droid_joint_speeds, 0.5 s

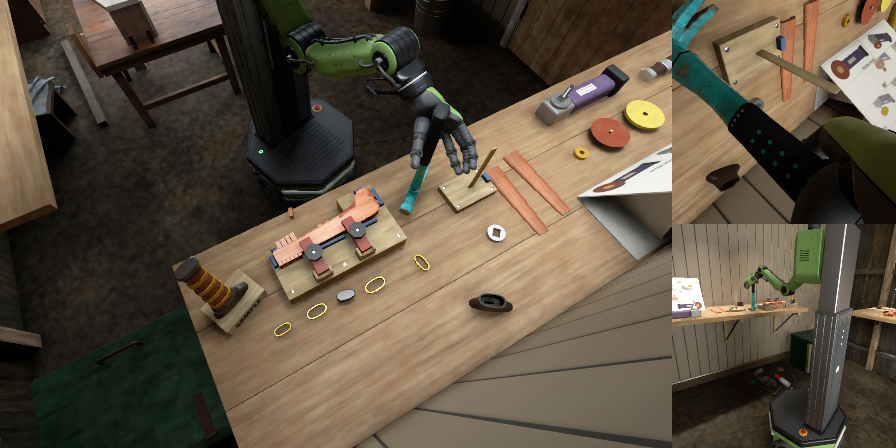R joints 45 4 80 -67 -96, 757 -250 1043, 68 -65 -34, 50 75 -43, 96, tips 15 -12 123, 21 104 125, 4 107 125, -13 107 121. Torso joints 709. Base. Camera 896 -673 1623, -30 31 -90, 72 70 -1

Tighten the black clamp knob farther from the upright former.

[-0.26, -0.09, 0.57, -0.13, 0.00, 0.00, 0.000, 0.000, 0.000, 0.000, 0.000, 0.000, 0.000, 0.000, 0.000, 0.000, 0.000, 0.000, 0.000, 0.000, 0.000, 0.000]
